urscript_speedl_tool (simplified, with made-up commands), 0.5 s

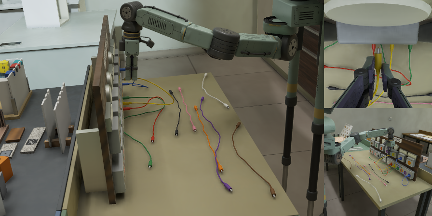R -156 540 1540, -11 99 -1, -10 0 99, 11. Base. Camera 723, -3 41 91, 100 7 0

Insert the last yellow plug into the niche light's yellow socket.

speedl(in_tool([0.020, -0.001, 0.003, 0.00, 0.00, 0.00]), a=5)
rq_move(255)
set_base([0.000, 0.000, 0.000])
